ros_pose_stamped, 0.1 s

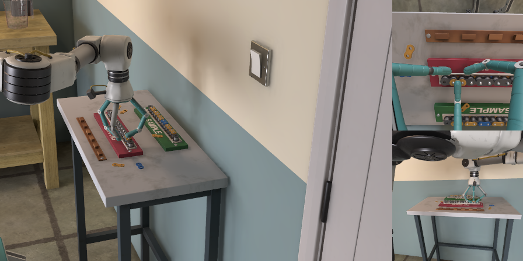R 484 -317 12, 2 0 -100, 53 85 1, 27, tips 0 -20 167, 18 10 167, -17 10 169. Base. Camera 13 -1834 756, 39 83 -40, 91 -41 3
pose: {position: {x: 0.4839, y: -0.3174, z: 0.0123}, orientation: {x: 0.277, y: 0.961, z: 0.004, w: 0.008}}
gripper: {position: 0.0271}
thumb: {thumb_x: 0.0000, thumb_y: -0.0203, thumb_z: 0.1671}
index: {index_x: 0.0177, index_y: 0.0098, index_z: 0.1672}
middle: {middle_x: -0.0166, middle_y: 0.0098, middle_z: 0.1694}
base: {forward: 0.0000, left: 0.0000, turn_left: 0.000}

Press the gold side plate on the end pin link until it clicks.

pose: {position: {x: 0.4810, y: -0.3214, z: 0.0228}, orientation: {x: 0.219, y: 0.976, z: 0.001, w: 0.000}}
gripper: {position: 0.0337}
thumb: {thumb_x: 0.0000, thumb_y: -0.0208, thumb_z: 0.1671}
index: {index_x: 0.0174, index_y: 0.0097, index_z: 0.1671}
middle: {middle_x: -0.0247, middle_y: 0.0149, middle_z: 0.1770}
base: {forward: 0.0002, left: 0.0001, turn_left: 0.000}
